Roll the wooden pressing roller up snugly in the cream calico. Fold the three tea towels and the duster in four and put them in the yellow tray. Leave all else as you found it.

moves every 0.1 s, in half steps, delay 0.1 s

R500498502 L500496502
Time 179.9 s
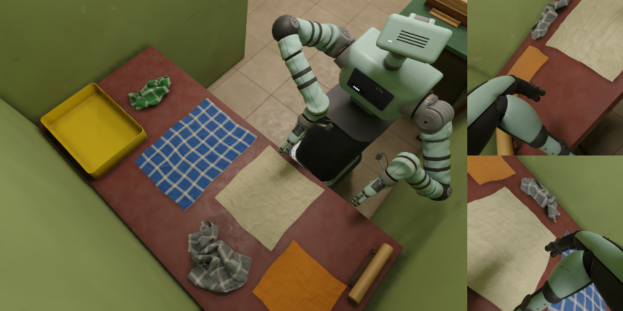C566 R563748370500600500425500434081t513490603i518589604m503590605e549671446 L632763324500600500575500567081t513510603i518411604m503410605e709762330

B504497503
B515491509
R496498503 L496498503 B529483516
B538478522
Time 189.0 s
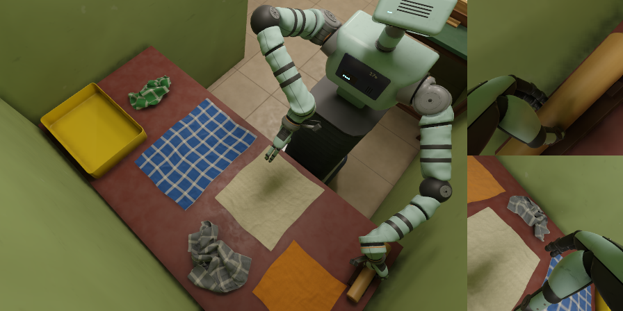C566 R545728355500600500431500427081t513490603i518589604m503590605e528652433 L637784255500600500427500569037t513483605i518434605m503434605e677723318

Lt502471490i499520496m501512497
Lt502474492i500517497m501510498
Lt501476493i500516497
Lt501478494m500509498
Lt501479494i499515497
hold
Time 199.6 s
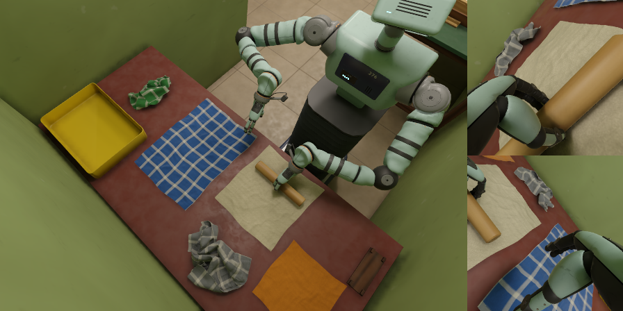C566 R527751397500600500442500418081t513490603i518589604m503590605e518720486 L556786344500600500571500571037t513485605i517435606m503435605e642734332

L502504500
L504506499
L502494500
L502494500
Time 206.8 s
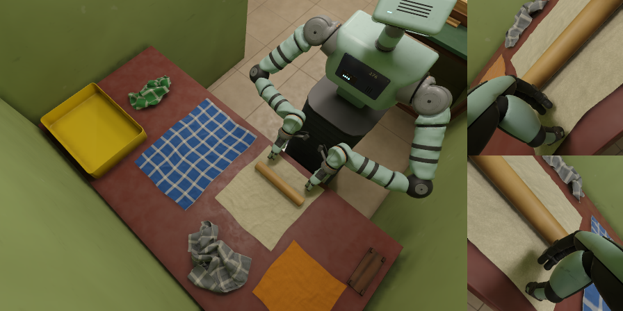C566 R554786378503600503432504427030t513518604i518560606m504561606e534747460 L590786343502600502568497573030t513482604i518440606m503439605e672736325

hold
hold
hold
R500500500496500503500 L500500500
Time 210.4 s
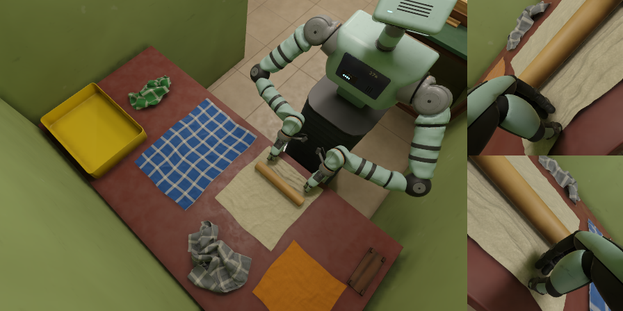C566 R552791376497600496432496427011t512526605i518549606m504550606e535747461 L588791342498600498569503573012t513474605i518451606m503449605e672738327

R498502498t500506499i500493499m500494499 L497500496t500494500i500507500m500505500
R495502497t500507500i500493499m500494500 L497500496t500494499i500508498m500505500
R495500497t500506500i500494499m500494500 L497500496t500493500m500506500
Rt500506500i500495499m500495500 Lt500494500m500506500
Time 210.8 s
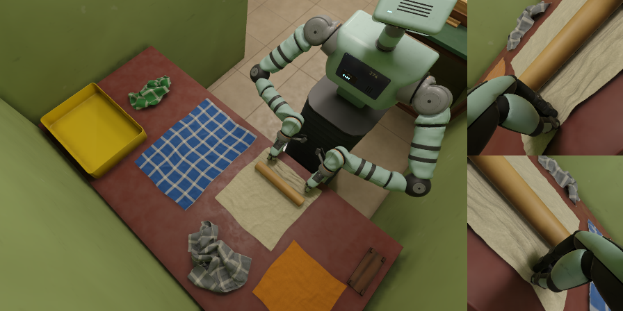C566 R551791375497600496432495427000t512532605i518543606m504544605e535747461 L588791341498600498569503573000t513468605i518458605m503454606e672738326

Rt501510497i499494498m500497498 L500502498t500493499m500506499
R500502502t503525489i498485493m501492495 Lt501488497i499505498m500503499
Rt505536480i496477487m501489493 Lt503475489i498514493m501506496
R500502500t506538477i496474485m501488493 L502500500t505464480i496522487m501510494
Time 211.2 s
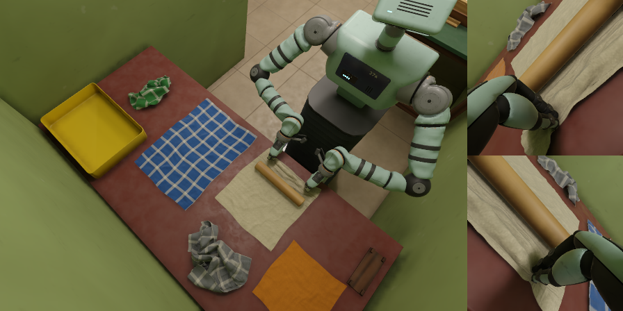C566 R551791375497600496432495427000t512538604i517539605m505539605e535747461 L587791341498600498569503573000t512465606i518460605m503460605e672738326

Rt506534479 L502500500t507462476i496525484m501510493
Rt506532479i497479487 Lt507466478i496523485
hold
Rt507532480
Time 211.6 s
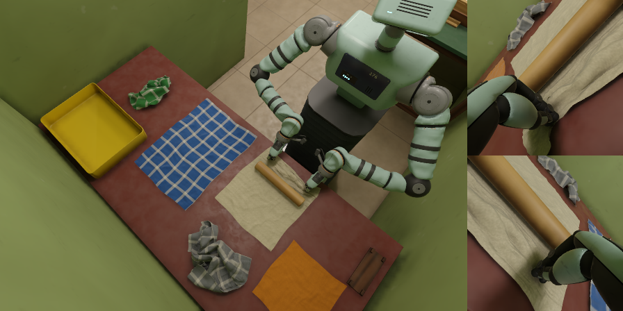C566 R551791375497600496432495427000t511541603i518537604m503539604e535747461 L587791340498600498569503573000t511459603i518463604m504460604e672738326

Li496521486
Ri497480487
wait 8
R500498502502500498500 Lt507469480
R500494500t505520489i498489494m501496497 Lt505480488i498511493m500503497
R497490496504502497500t502493500i501511502m500513501 L500496502502500498500t502506500i500491501m499486501
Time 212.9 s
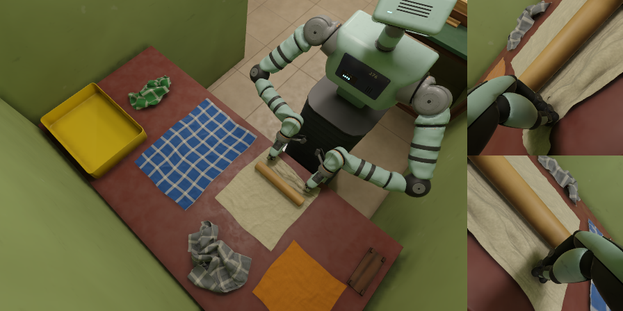C566 R551791375498600497432496427000t511542603i518537604m503539604e535747461 L587791340498600498569503573000t511459603i518463604m504460604e672738326

R495488497507500495500t502474501i502527502m500527501 Lt502525502i501472503m500475503
R495490497505500495500t502469502i500528501m500523501 Lt502531503i501471502m500479502
R498492498504500497500t502472502i499520500m501518500 Lt502527501i500480500m500484500
Ri498510499m501508500 Lt500514499i499487498m500488498
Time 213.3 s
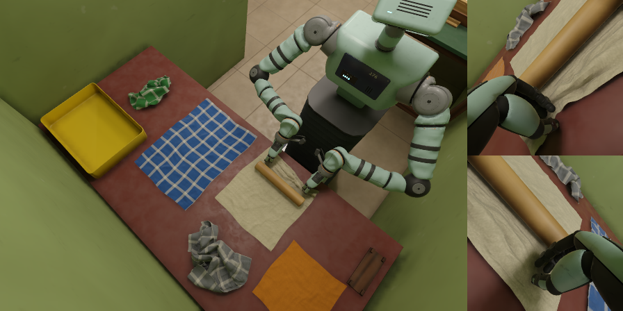C566 R550789374501600501431501427030t513520605i519562606m503562605e534746459 L587791341499600498569502573030t513481605i519438606m503439606e671738326

Ri499504500 Lt500508499i499495499m500491499
Li499498500m500497500
Rm500501500 Lm500501500
Li500501500
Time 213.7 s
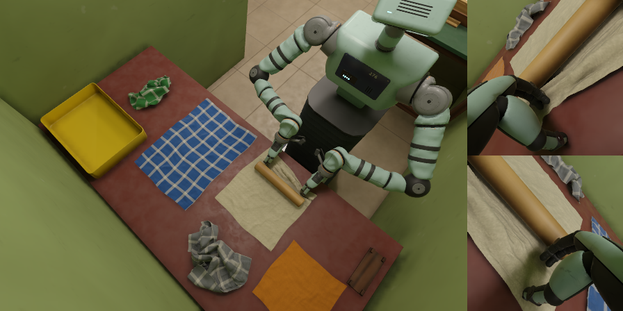C566 R550789374501600502431502427045t513511605i518568606m503568605e534746459 L587791340499600499569502573048t513491604i518431605m503430605e671738326

Lm500502500
Lt500499500
Lt500498500
hold
hold
Lt500498500
hold
hold
Lt499499500
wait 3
R502496502 L502498502502500498500
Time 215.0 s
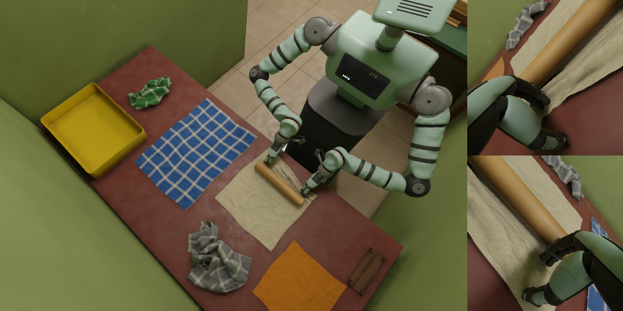C566 R550789374501600502431502427045t513510604i518568606m503568605e534746459 L587791340499600499569502573044t512489604i518432605m503432605e671738326

R505496503 L503498506505500495500
R507496507500500498500 L505496507505500495500
R507496507 L510496510505500495500t500501500
R505496507 L512498512
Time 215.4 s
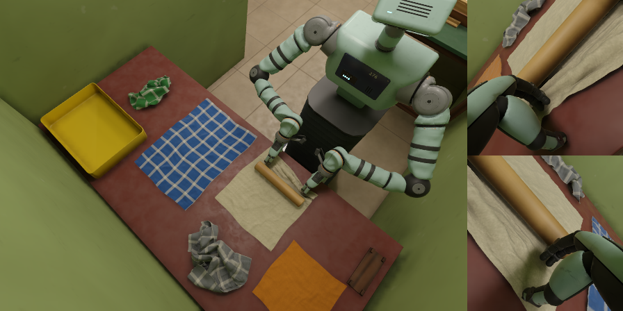C566 R551789375502600502432502427045t513510604i518568606m503568605e534746459 L588791341502600502569498573044t512489604i518432605m503432605e671737326

R508496509 L513498514
R507496507 L513498514
R507498507 L513498514
R507498507 L513498514
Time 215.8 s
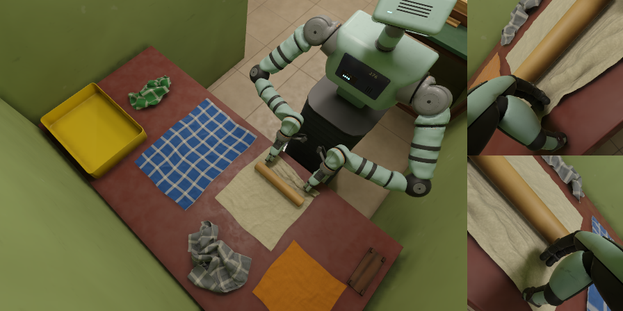C566 R552789376502600501431502427045t513510604i518568606m503568605e535747460 L591791344503600503569496573045t512489604i518432605m503432605e672738327

R505498507 L513498514
R505498507 L513498514
R505498507 L513498514m500500501
R505498505 L510498512
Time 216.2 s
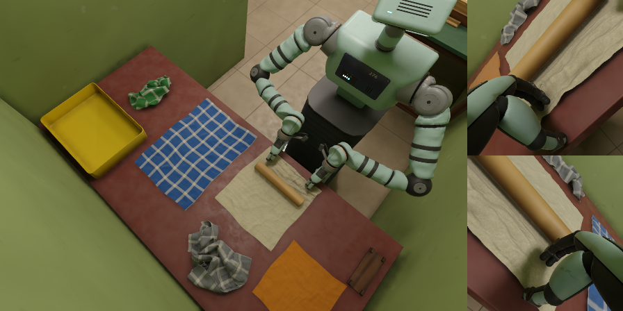C566 R553789377502600502432502427045t513510604i518568606m503568605e535748461 L594791347503600503569496573045t512489604i518432605m503432605e675739328

R505498503 L508498511
L505500507
hold
hold
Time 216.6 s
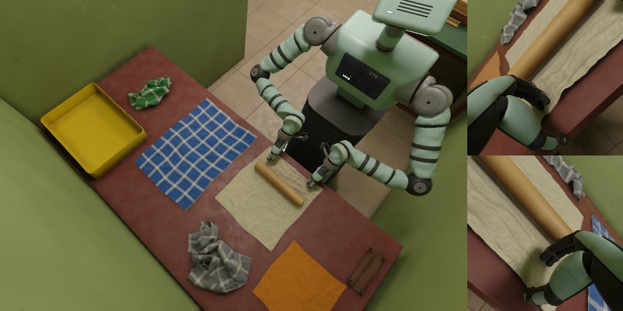C566 R554789378502600502432502427045t513510604i518568606m503568605e535748461 L595790349502600502569497573045t512489604i518432605m503432606e675740328

L500492500
L500486500500498500500
L495486493e492490491
L490488488500500502500m500500499
L485490484
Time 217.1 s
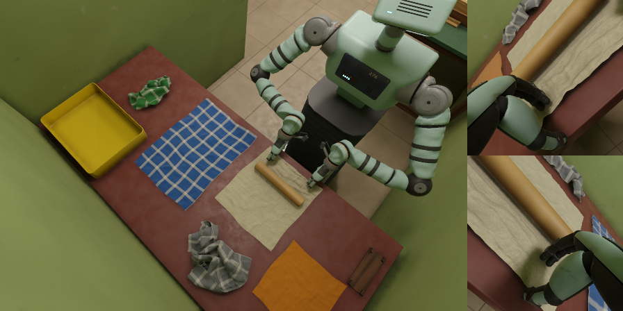C566 R554789378502600502432502427045t513510604i518568606m503568605e535748461 L594789347502600502568497573045t512489604i518432605m503432606e674738327

L485494482
L488502488
L493506493
L498504498
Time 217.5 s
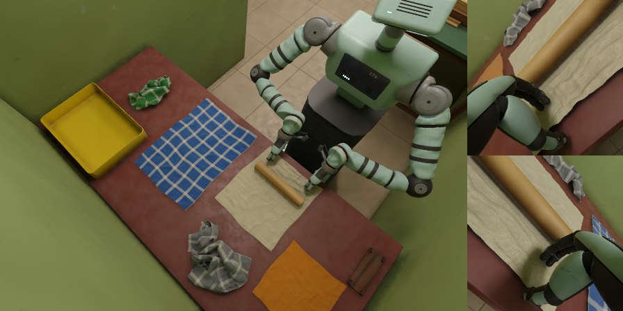C566 R554789378502600502432502427045t513510604i518568606m503568605e535748461 L591788344502600503568497573045t512489604i518432605m503432605e673738326

L500500500498500500500
hold
hold
R500500502498500502500 L498500498498500502500
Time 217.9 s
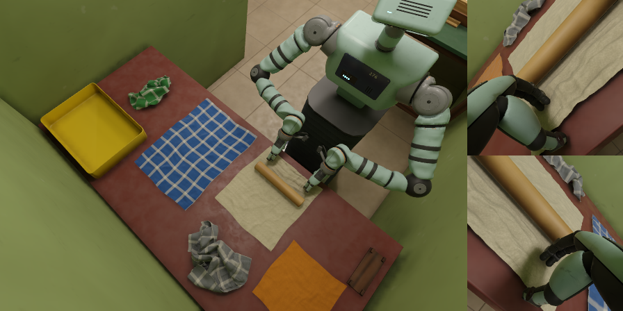C566 R554789378502600502432502427045t513510604i518568606m503568605e535748461 L590789344502600502568497573045t512489604i518432605m503432605e673738326

R501504504497500505500 L495504495496500503500
L495502497496500503500
R502500502
hold
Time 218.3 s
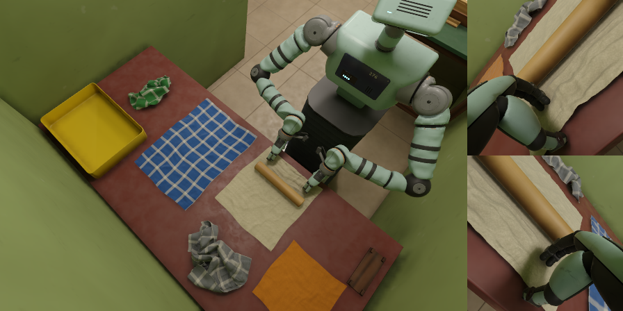C566 R554790378500600500431500427045t513510604i518568606m503568605e536748462 L589790343500600500568500573045t512489604i518432605m503432605e672738327

hold
hold
R500500502 L502500502
hold
R500500502
